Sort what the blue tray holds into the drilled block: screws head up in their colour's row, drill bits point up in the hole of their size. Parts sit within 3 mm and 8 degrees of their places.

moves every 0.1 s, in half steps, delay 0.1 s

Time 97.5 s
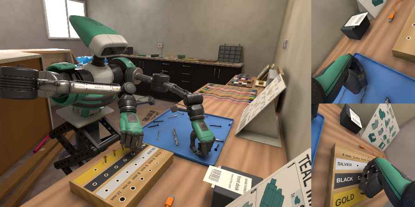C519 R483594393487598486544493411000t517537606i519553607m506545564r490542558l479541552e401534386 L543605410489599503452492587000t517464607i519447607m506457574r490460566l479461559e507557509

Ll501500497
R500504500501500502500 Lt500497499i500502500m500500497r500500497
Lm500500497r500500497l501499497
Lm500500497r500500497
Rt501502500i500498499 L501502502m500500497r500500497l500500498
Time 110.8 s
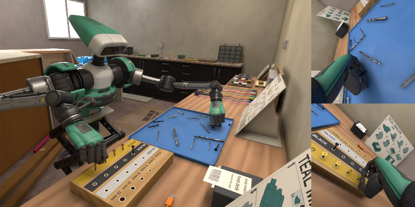C519 R458591370506599490587490451000t519536606i520553608m507544567r490541560l479541553e350558399 L579605475513599495528501596006t517469606i518439606m506457574r490460567l479460559e520568553

hold
hold
R502504499t500504498i500496498r500501499 Lt500495501i500503502
R502510499m500501499 L500506500t500495500
R500520500m500501498r500501498l500500499 Li500504501
R501524502 Li500505501
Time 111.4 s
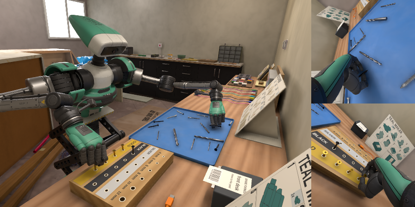C519 R458593370506599490587490451000t518536606i519552608m507544566r490542559l479541553e350558399 L579605475513599495528501596001t517465607i518440608m506457574r490460567l479460559e520568553

R501522502 Lt500499500
R501514502 Lt500499500i500504500
R500508500 Lt500498500i500505500
Lt500497500
Lt500501499i500501500r500500499
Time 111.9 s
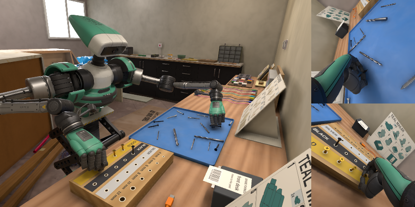C519 R458597370506599489587489451000t518536606i519552608m507545565r490542558l478541552e349558399 L579605475513599495528501596000t517463606i519445607m506457574r490460567l479460559e520568553

Lt501498498i501502499m500500498r500500498l500500499
Li501503498m500500497r500500497l500500497
Rt500502499i500498499 L501504502t501496498m500500497r500500497
Rt500500501i500499500 L501500502m500500497r500500497
Rt500499500i500501500 L501490502t500497499m500500497r500500497l501499498
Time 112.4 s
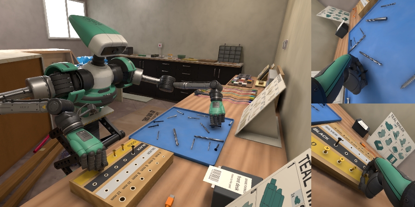C519 R458597370506599489587489451000t518536606i519552608m507545565r490542558l478541552e349558399 L579605475513599495528501596000t518463606i519446607m506457572r490460564l478460557e520568553

R500500500t500498500i500502500 L501480502m500500497r500500497l501499498
R500496500t500497500i499503500 L500472500m500500497r500500497l501499498
R500488500t500497500i499503500 L497470499499502498500t500498499i500502499m500500497r500499498l500500498
R500480500t500492501i499511500m500500502r500499502l500499502 L491470500496506497500m500499498
R501476502i499511500r500498504l501498503 L485470501491512496500m500499500
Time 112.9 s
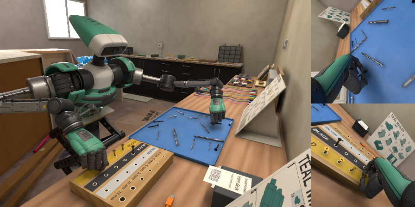C519 R458596370506599490587490451002t518533606i519555608m507545565r490542558l478541552e349558399 L579601475514599495529501596000t518462606i519446607m506457567r490460560l479459554e521567553

R508474512500496500500t499496501i499508500m500499507r500498504l501499506 L477472503486518494500r499499501l500500501
R522470527502492499500t499500500m500499507r500498504 L468472503479524490500
R542468548502484499500r500499503l500500503 L463470503476526487500
R562466570504478500500m500500503r500500502l500500502 L462468503473528487500e491514549
R578464589504472500500r500500502 L459468503472526485500
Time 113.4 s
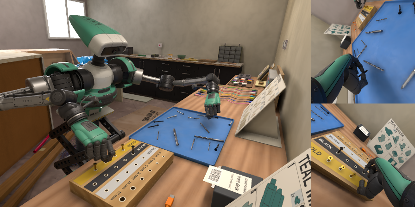C519 R462590375507599491589490456012t517527607i517566608m507544572r490539563l479539558e353556397 L573593475519596480544510589000t518462606i519446607m506456567r490459560l478459554e520569561

R588462601506468499500 L459468503471526483500
R592460608506464499500r500500502 L456468502472524480500m500500501
R593458610506464499500r500501501e598454464 L459468503472522480500
R595456609506464499500e608448471 L457468503471522478500i500503499
R595456609508464498500e614448481 L459468503471520477500m500500499r500500499
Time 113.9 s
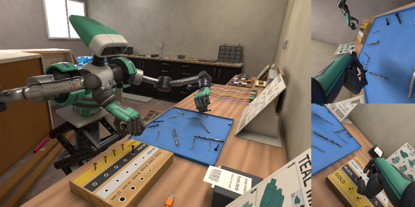C519 R483580400508600497598492482012t517527606i517566608m507544574r490540566l479539560e373547387 L562585475527584454564520574000t518462606i519446607m507456568r490459560l478459555e516573573

R595460609508464498500e615454494 L456470502472518476500t501497499i501504498l501500499
R595458609508466498500e618454504 L458470501474516475500m500500498r500499498l500500498
R594458608506466499500e621458514 L458468501475516472500m500500498r500499498
R595456607505466497500e622464524 L458468501474516470500
R595458609507464496500e620472534 L455468500474514470500
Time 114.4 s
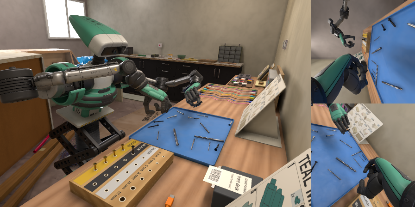C519 R507570428507600506599492511012t517527606i517566608m507544574r490540566l479539560e402535386 L552576474535564431579520558000t518463606i519447608m507456566r490458559l478459553e511577583

R596458608507464496500e622480544 L455470500476512470500
R595458605508466498500e620486557 L458470501478512469500
R592460600506468499500 L460470500478510469500t500497499l501499500
R579466588505472497500 L464474500482508473500
R562472572504476496500 L470478499487506478500
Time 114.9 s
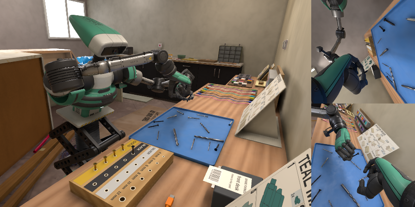C519 R530559455505599513591490540012t517527606i517566608m507544574r490540566l479539560e433530398 L542568474541538417588508547000t518463606i519447608m507456565r490458558l478459553e506580590

R543480546504484496500 L479486499492506484500i500503498
R525490523504492498500 L488492499494504492500t500498500i500502499m500500501r500500501l500501501
R511496508 L495496498496502497500m500500502
Lr500501502l500501502
R500498500 Lt500498499m500500502
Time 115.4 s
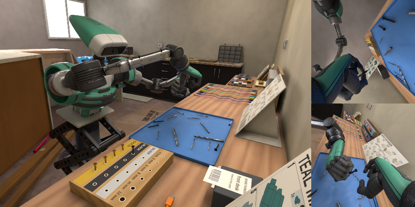C519 R540555466504599517585488551012t517527606i517566608m507544574r490540566l479539560e445531408 L537564474541526413590500543000t518462607i519446608m507456566r490458559l478459553e504581592

hold
hold
hold
R500502504501500502500
R501504511504500503500
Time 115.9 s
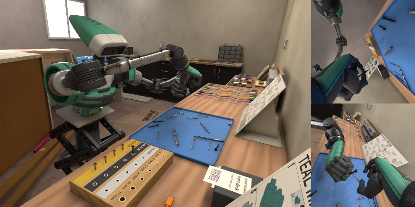C519 R540555467504598517585488551012t517527606i517566608m507544574r490540566l479539560e445531408 L537564474541526413590500543000t518462607i519446608m507456568r490459560l478460555e504581592

R501510520506500504500
R502512526507500505500e509502509
R498516528507500505500e508502507
R495514525e507500505
R493516521
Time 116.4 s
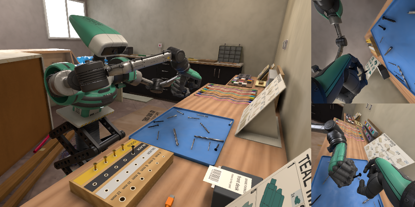C519 R540558472500598522586489550012t517527606i517566608m507544574r490540566l479539560e447532409 L537564474541526413590500543000t518462607i519446608m507456568r490459560l478460555e504581592

R495510516
R496508509
R497504504
hold
hold
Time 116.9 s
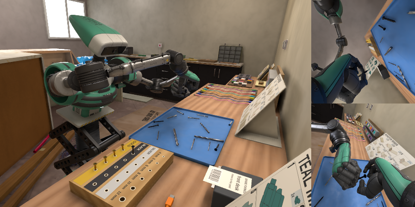C519 R539560475500598522586488550012t517527606i517566608m507544574r490540566l479539560e447532409 L537564474541526413590500543000t518462607i519446608m507456568r490459560l478460555e504581592

hold
hold
R500498500
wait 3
R498500501t501505500i501495500
hold
R498502501i500495500
Rt500502500i500495500
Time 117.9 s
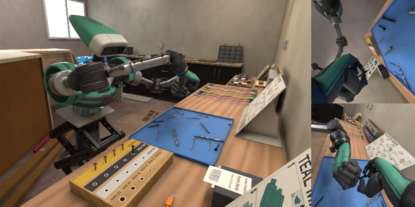C519 R539560475500598522586488550006t518531606i518562608m507544574r490540566l479539560e447532409 L537564474541526413590500543000t518462607i519446608m507456568r490459560l478460555e504581592

Ri501495500
R500498500t500502500i501495500
Rt500503500i501495500
Rt500504500i500495500
Ri500495500
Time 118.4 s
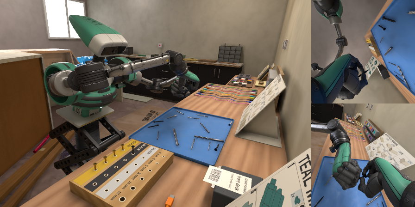C519 R539560475500598522586488550000t518535607i519555608m507544574r490540566l479539560e447533409 L537564474541526413590500543000t518462607i519446608m507456568r490459560l478460555e504581592

Rt500499499i500499499
Rt500501498i501498498m500500499r500500499l500500499
Rm500500497r500500497l500500497
Rt500503499i500497499
Ri500497499m500500497r500500497
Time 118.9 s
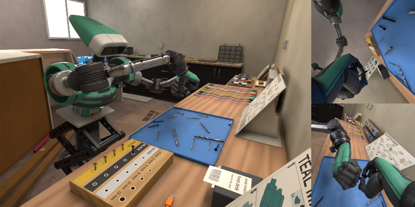C519 R539561475500598522586488550000t518535606i519553608m507544572r490540564l478539558e447533409 L537564474541526413590500543000t517462606i519446608m507456568r490459560l478460555e504581592

Rm500500497r500500497l501501498
Rt501503499i501497498m500500497l501501498 Lt500499500i500502499
Rm500500497r500501498l500501498 Lt500499500i500501500
Rr500501498l500500498 Lt500501500i500499500
Rt500503499 Lt500502500i500498500
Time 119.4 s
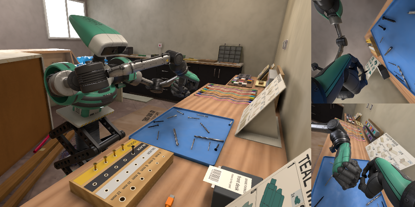C519 R539560475500598522586488550000t518536606i520552608m507544567r490541560l479541555e447533409 L537564474541526413590500543000t517462607i519446608m507456568r490459560l478460555e504581592

Lt500503500i500497500
Lt500504500i500497500
Lt500508500i499491500m500500502r500500502l500500502
Lt500507501i499491500m500501504l501501503
Lm500501505r500500503
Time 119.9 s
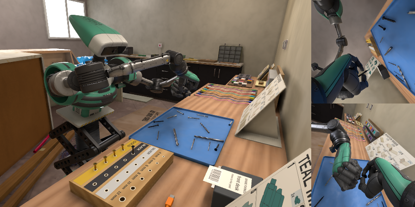C519 R539560475500598522586488550000t518536606i520552608m507544567r490541559l479540554e447533409 L537564474541526413590500543006t517469607i518439608m507456569r490459561l478460556e504581592

Lt500502500m500500504l501501503
Lr500500502l500500502
Lt500500499r500500502l500500502
R499498498 L498498505i500500499m500500501
R502498495 L495496512r500501501
R504496489 L491494518r500501501
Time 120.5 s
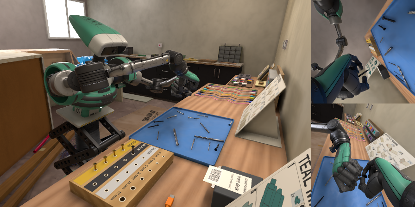C519 R539560475500598522586488550000t518536606i520552608m507544567r490541559l479540554e447533409 L537564474541526413590500543011t517472607i518434608m507456574r490459565l479461559e504581592

R504496485 L488492521
R499498476500506500500 L488492526503500501500
R488502463498514501500 L489496528505502502500
R471508441495526503500e452482461 L495502530510504506500
R451512419493538504500e427474447 L501512529517508512500
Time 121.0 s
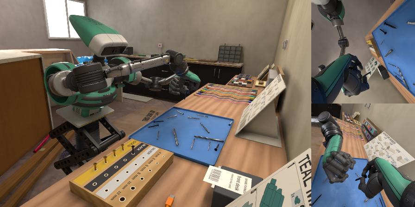C519 R539560470501598522588489546000t518536606i520552608m507544567r490541559l479540554e445533407 L535563480541528413590500543011t517472607i518434607m507456574r490460566l479461560e501579597

R435516396490550503500e404470441 L506520530527510518500
R425520381488560504500e395470445 L512528532535510521500
R419520373488564504500e392476453 L514530533540510522500
R417522369487566506500e395488460 L515534535543508523500
R417524369487566506500e407498470 L514536533543506523500
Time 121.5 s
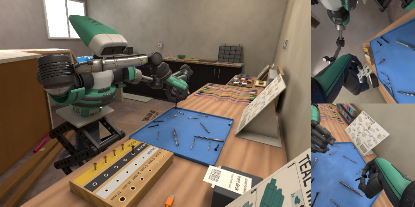C519 R524565444506599512600493506000t518536606i520552608m507544567r490541559l479540554e422526394 L536569488529552420593504536011t517472607i518434607m507456574r490460566l479461560e504574596

R419524368486566507500e414506476 L516536532545506522500
R419524368486566507500e421510481 L516536532546504520500
R418524367486568507500e430514486 L515534530546502517500
R419524368487568504500e439516490 L513534531546498517500
R420524370485566505500 L513536531546496517500
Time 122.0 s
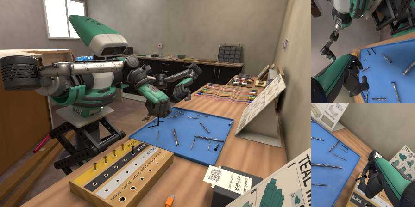C519 R503571411505600499587495451000t518536606i520552608m507544567r490541559l479540554e400528388 L540579497513582445594508534011t517472607i518434607m507456574r490460566l479461560e510572588

R427522380487560506500 L513536531546496515500
R438520397490552507500 L512538530547494514500
R455518424491538504500 L512536528546492513500
R472518452493524504500 L512536528544490512500
R485520474495514503500 L511530526538490510500e513480482
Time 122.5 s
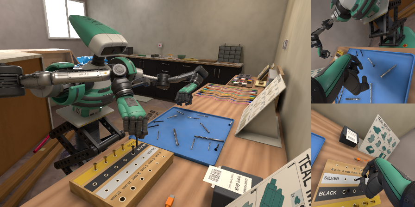C519 R487576383500599489556491418000t518536606i520552608m507544567r490541559l479540554e390534386 L543589506502598482591505541011t517472607i518434607m507456574r490460566l479461560e515570580

R493520490e500500500 L510524520530492507500e511474490
R498518496 L507516514521494503500e507476496
R500512500 L502510508513496503500e504484498
R500508500 Le502490499
hold
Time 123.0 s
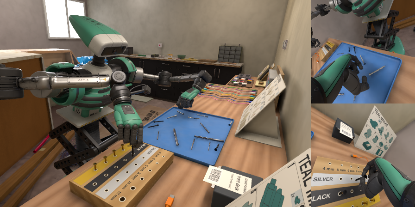C519 R485581380498599486551489415000t518536606i520552608m507544567r490541559l479540554e389535386 L544595511497600506588500548011t517472607i518434607m507456574r490460566l479461560e517565577

hold
L500500500
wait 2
R494500505 L496502509t500499500
R489502510 L491506518t500497499i500503499m500500499r500500499l500500499
R480504514 L484514530t500498500i500502500m499500500r500500501l501500500
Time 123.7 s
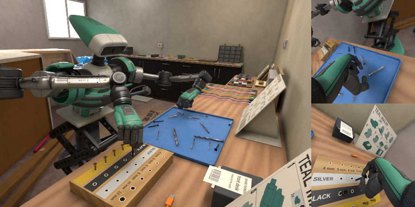C519 R484582380498599486551490415000t518536606i520552608m507544567r490541559l479540554e389535386 L544595511497600506588500548011t517472607i518434607m507456574r490460566l479461560e517565578

R476506519 L478520538500502500500i500501500r500500501
R476508519502500499500 L476528541t500497499i500502499m500500498r500500498l500500498
R479508517 L478532538t500501500i500500501m500500501r500500499l499500500
R485510510 L485534528t500499499i500502500m500500499r500500499l500500499
R491510504 L492530515t500501501i500500501m500500501r500500501l500500501
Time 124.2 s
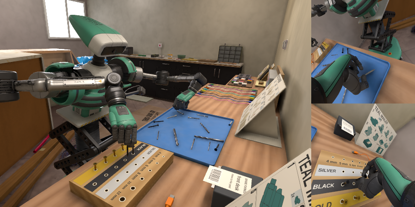C519 R479583384498599487551490415000t518536606i520552608m507544567r490541559l479540554e385537386 L540601520497600506588500547007t517468606i518437607m506457573r490460565l478461558e512566587

R496512500 L496524506t500498499i500502499l501500500
R496512497 L499516503t500500501i500500501m500500501r500500501l500500501
R496512496
R496510496 Li500499501
R498514496 L500504500
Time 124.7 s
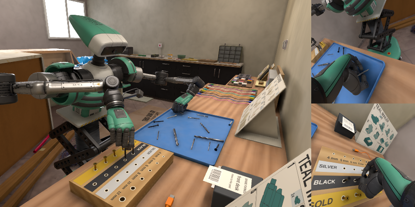C519 R478586384498599487551490414000t518536606i520552608m507544567r490541559l479540554e384539386 L538606522497600506588500547006t517468606i518438607m506457574r490460566l478461559e511567590

R502514499
R501510502
Lt500501501i499499501
R500500500t501504499i500497499
Lt500502501
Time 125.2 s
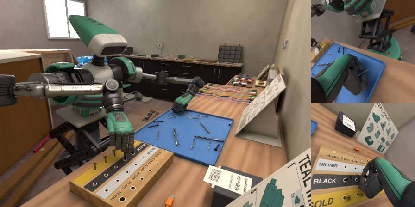C519 R478589384498599487551490415000t518536606i520552608m507544567r490541559l479540554e384540385 L538606522497600506588500547006t517468606i518438607m506457574r490460566l478461560e511567590

hold
Li499498501
hold
R500502500t501504498i501496498m500501499r500501499 Lt500496501i500504501
R500508500l500501499
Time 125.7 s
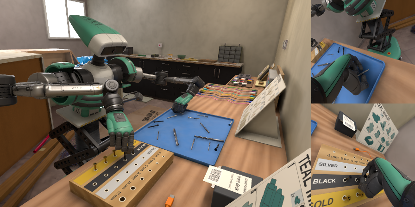C519 R478589384498599487551490415000t518536607i519553608m507544567r490541559l479540554e384540385 L538606522497600506588500547006t517469606i518438607m506457574r490460566l478461560e511567590

R500516500m500501498 Lt500496500
R500522500r499500499 Lt500497500i500505500
R501522502 Li501505500
R501520502
R501512502 Lt500498500i500504500
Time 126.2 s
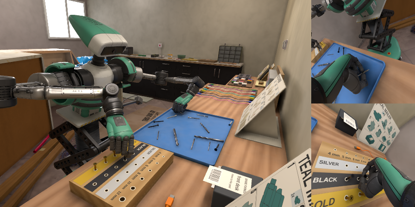C519 R478593384498599487551490414000t519536607i519552609m507545565r490542558l478541553e384541385 L538606522497600506588500547000t517464606i519444607m506457574r490460566l478461560e511567590

Lt500501500i500500501
Lt500500499i500501499l501500499
Lt501499498i501503498m500500497r500500497l501500497
hold
Lt500497499m500500497r500500497
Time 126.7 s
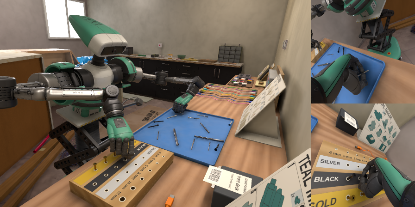C519 R478594384498599487551490415000t518536606i520552608m507545565r490542558l478541553e384541385 L538606522497600506588500547000t517463605i519446607m506457573r490460565l479461559e511567589

Li500502500m500500497r500500497l500500498
Rt500503499i500497498 Lm500500497l501500498
Rt500501500i500499500 L501496502m500500497r500500497l501499498
Rt500499500i500501500 L500492500m500500497r500500497l500499498
Rt500498500i500501500 L500482500
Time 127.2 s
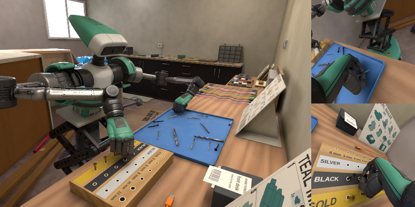C519 R478594384498599487551490415000t518536606i519553608m507545565r490542558l478541553e384541385 L538606522497600506588500547000t517463605i519447607m506457568r490460561l479461555e511567590

R499500498t500497500i500502500 L501474497t501497499i501503499m500499498r500499498l500499498
R499492498t500497501i500503500 L501468497497500499500m500499498
R500482500t500494500i499507500m500500502r500500501l500500501 L499468494495502498500l500499499
R501478502500498500500t499491501i498512500m500499505r500499504 L497468486488502495500i500504498r499499499
R504474507500496500500t499494501m500499507l501497503 L498468474480504492500
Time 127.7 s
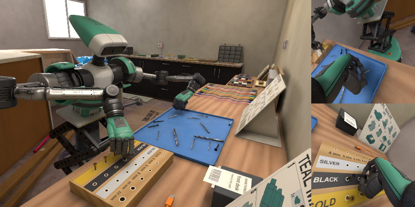C519 R478593384498599487551490414004t518532606i519557608m507545565r490542558l478541553e384541385 L538600521497600504588500547000t518463605i520447608m506456565r490459558l479459552e511566589

R514470520502488499500t499499500i499506500m499499506r500500504l501498504e507482501 L497464463470504488500r500499499e495488513
R529466539502478499500m499500504r500501503 L498462456463506485500
R548462565504464498500m500500503r500500502 L497460453458504483500
R566458588506452499500r500500502l500500502 L497460450455504482500
R582452607510440497500m500500501e552460505 L496460446455504482500
